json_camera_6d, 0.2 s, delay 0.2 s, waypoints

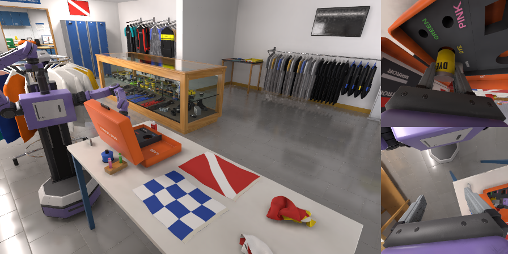R -1001 -293 1409, -2 91 41, 79 -24 56, 94. L -480 43 1537, 8 98 -18, 99 -5 16, 43. Base. Camera 776, 2 -91 -41
{"right": {"position": [-1.001, -0.293, 1.409], "rotation": [-0.611, -0.338, 0.716, 0.791, -0.236, 0.564], "gripper": 0.094}, "left": {"position": [-0.480, 0.043, 1.537], "rotation": [-0.150, 0.188, 0.971, 0.986, -0.046, 0.161], "gripper": 0.043}, "base": [0.000, 0.000, 0.000]}

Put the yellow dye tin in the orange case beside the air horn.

{"right": {"position": [-1.001, -0.294, 1.408], "rotation": [-0.611, -0.338, 0.716, 0.791, -0.236, 0.564], "gripper": 0.094}, "left": {"position": [-0.481, 0.050, 1.538], "rotation": [-0.150, 0.188, 0.971, 0.986, -0.046, 0.161], "gripper": 0.033}, "base": [0.000, 0.000, 0.000]}
